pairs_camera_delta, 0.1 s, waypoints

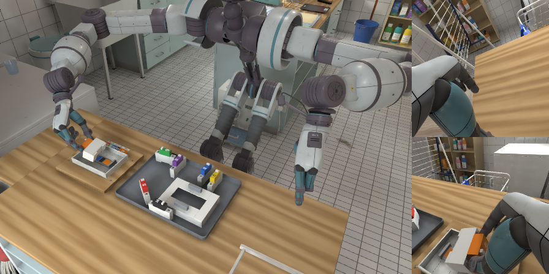R -444 20 1159, 53 76 38, -31 59 -75, 22, tips 21 29 153, 22 88 154, 9 54 82. L 250 126 854, -1 77 63, 19 -62 76, 61, tips 21 -3 153, 21 -113 155, 9 -54 93. Camera 848, 1 -78 -63

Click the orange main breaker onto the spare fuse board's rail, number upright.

R: position x=+8 y=-11 z=-13 rotation rx=+4.4 ry=-6.7 rz=+11.1 grip=-14 thumb thumb_x=+2 thumb_y=+15 thumb_z=-3 index index_x=+2 index_y=-15 index_z=-3 middle middle_x=+0 middle_y=+1 middle_z=-3 | L: position x=+0 y=+0 z=+0 rotation rx=+0.0 ry=+0.1 rz=+0.2 grip=-1 thumb thumb_x=+0 thumb_y=+0 thumb_z=+0 index index_x=+0 index_y=+0 index_z=+0 middle middle_x=+0 middle_y=+0 middle_z=+0
